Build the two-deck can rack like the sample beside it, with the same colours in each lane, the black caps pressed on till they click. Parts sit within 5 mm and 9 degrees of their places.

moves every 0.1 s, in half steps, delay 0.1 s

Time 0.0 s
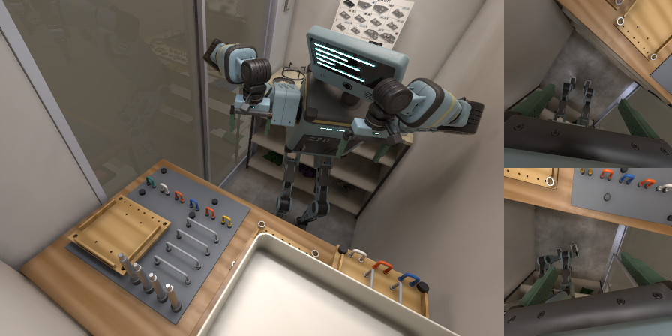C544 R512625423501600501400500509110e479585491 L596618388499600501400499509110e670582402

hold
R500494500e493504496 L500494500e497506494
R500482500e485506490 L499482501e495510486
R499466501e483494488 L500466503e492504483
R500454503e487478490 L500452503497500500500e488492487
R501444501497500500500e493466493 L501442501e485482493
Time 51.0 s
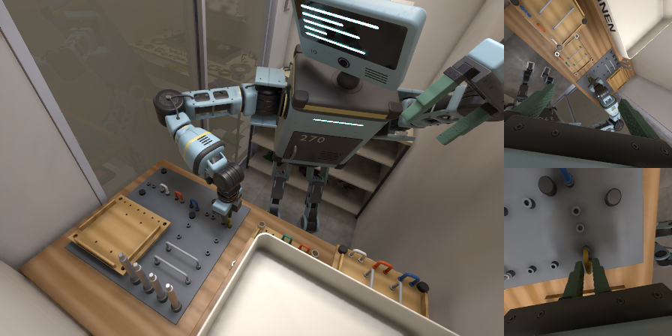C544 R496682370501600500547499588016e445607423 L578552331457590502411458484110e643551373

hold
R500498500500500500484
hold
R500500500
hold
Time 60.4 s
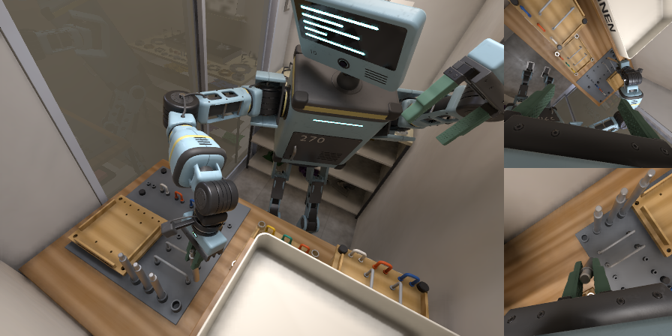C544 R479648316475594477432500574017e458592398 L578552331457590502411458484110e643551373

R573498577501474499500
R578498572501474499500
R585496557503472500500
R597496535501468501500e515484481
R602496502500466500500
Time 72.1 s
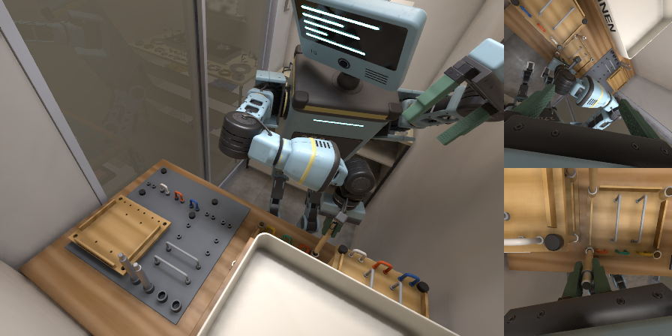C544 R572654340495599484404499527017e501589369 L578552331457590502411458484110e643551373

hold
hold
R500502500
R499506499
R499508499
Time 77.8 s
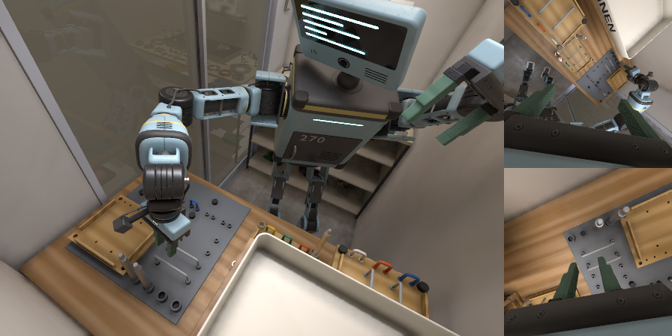C544 R458641318490599487423501564035e455592403 L578552331457590502411458484110e643551373

R417508463501508501500
R445522475499506501500
R475536485
R493530496
hold
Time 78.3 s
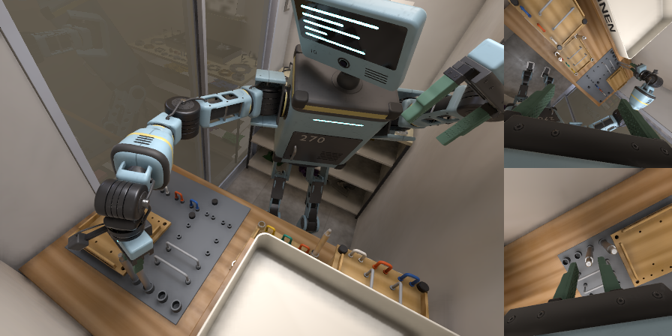C544 R442647312489599487427500568035e461595395 L578552331457590502411458484110e643551373

R501500499
hold
R501502499500500500497
R500512500500500500497
R500526500500500500497
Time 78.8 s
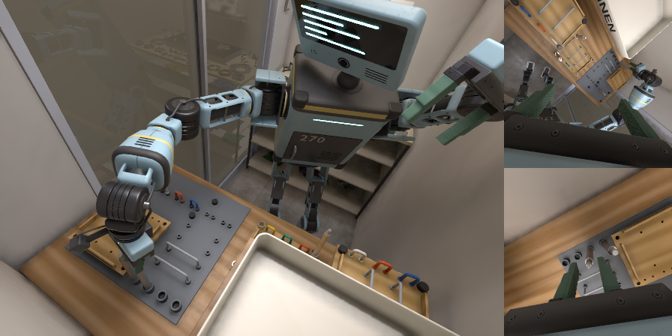C544 R442648311488598487427500568032e461596395 L578552331457590502411458484110e643551373

R500534500
R500538500
R500538500
R500538500500500500496
R500536500
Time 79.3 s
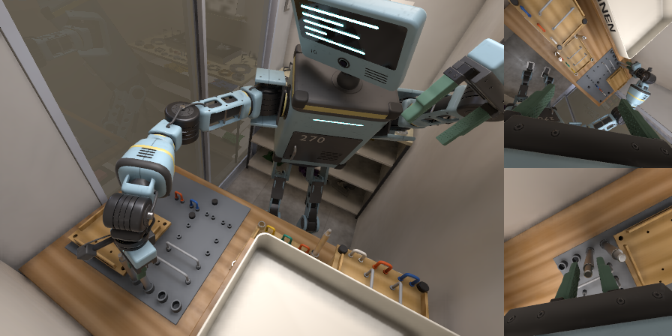C544 R442657312488598487427500568027e460599395 L578552331457590502411458484110e643551373

R501532499
R501522499
hold
hold
R499500501500500500473
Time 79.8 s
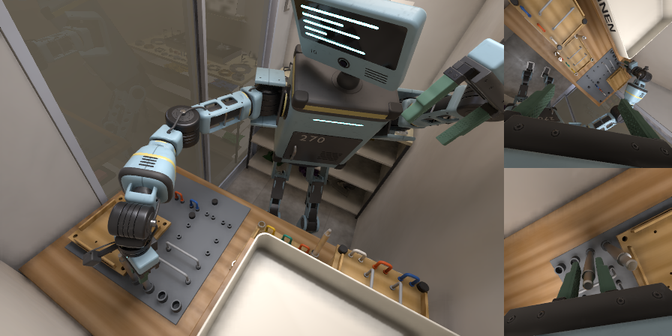C544 R442663311488598487427500568027e460602395 L578552331457590502411458484110e643551373

hold
R500500500
hold
R500498500
R500480500
R501456501
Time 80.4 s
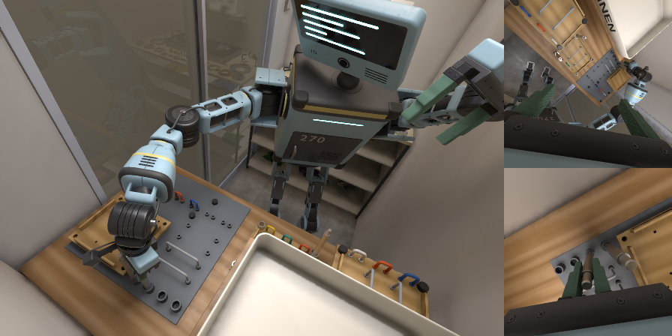C544 R442663311488598487427500568017e460602395 L578552331457590502411458484110e643551373

R511436503
R525428506e496460510
R551436512
R575452520500502500500
R590466525
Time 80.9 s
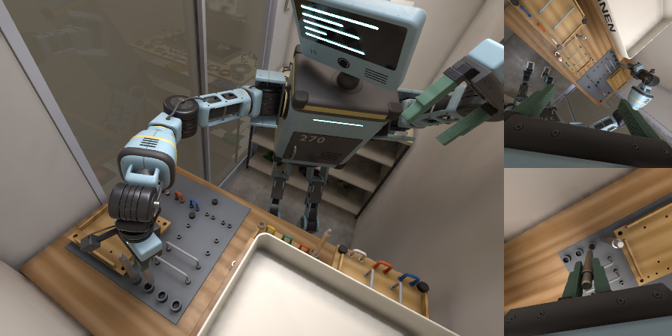C544 R448648313488598487427500568017e459595397 L578552331457590502411458484110e643551373

R597476526501502499500
R598488525501502499500
R598498525501502499500
R598508525
R600516526500502500500
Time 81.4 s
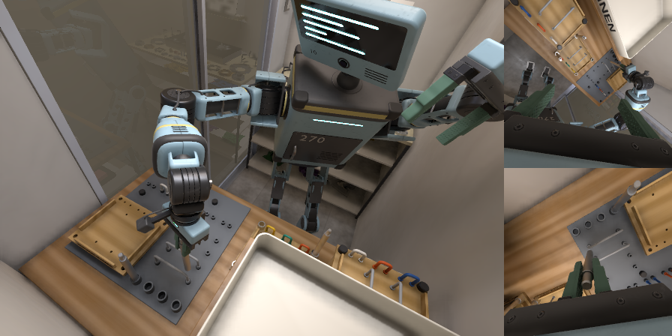C544 R473642320488598488428500570017e457592401 L578552331457590502411458484110e643551373

R600518526e510494487
R598518525501502499500e515492483
R587522522501502499500e517498478
R573530519e516502479
R546540514e510510485
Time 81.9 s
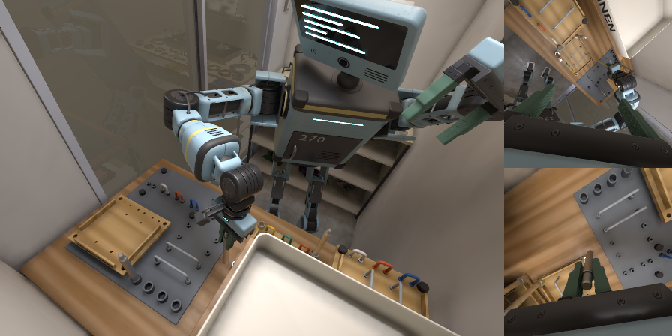C544 R499647327487598488430500571017e460591396 L578552331457590501411458484110e643551373

R521538505499502499500
R504530502
hold
hold
hold
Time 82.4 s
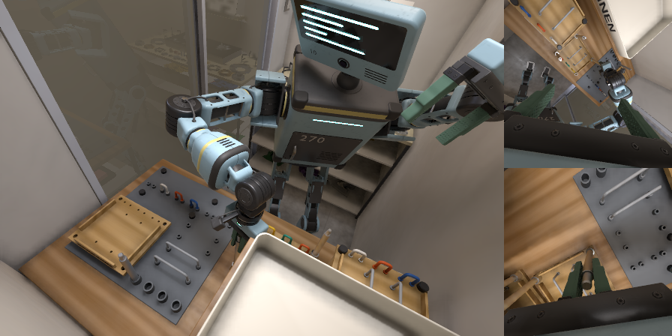C544 R505655329488599488430500572017e462593394 L578552331457590502411458484110e643551373

R500502500
R500506500
R500508500
R500508500500498500500
R500508500
R500508500
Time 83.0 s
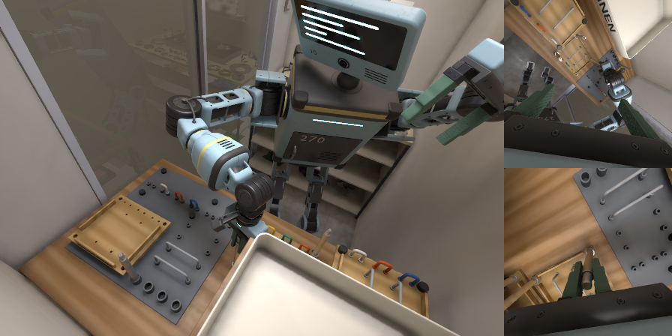C544 R505656329488599488430500571017e462594394 L578552331457590502411458484110e643551373

R500508500
R500508500
R500508500
R500510500
R500512500
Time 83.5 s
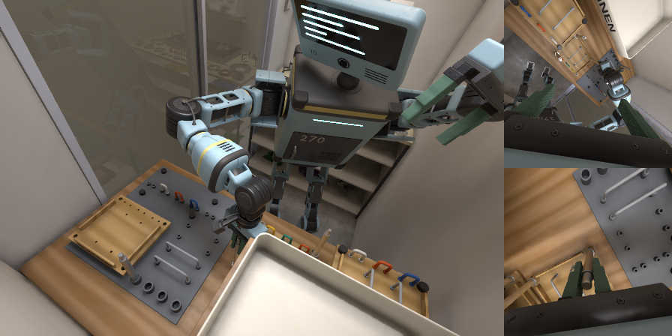C544 R505659329488599488430500571017e462595394 L578552331457590502411458484110e643551373

R500512500
R500512500
R500512500
R500510500
hold
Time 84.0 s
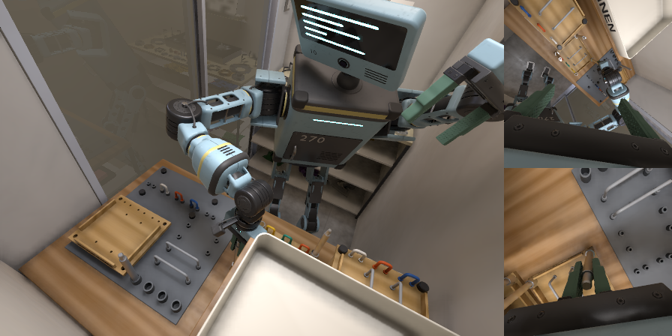C544 R505662329488599488430500571017e462596394 L578552331457590502411458484110e643551373

hold
hold
R500502500500500500511
hold
hold
hold
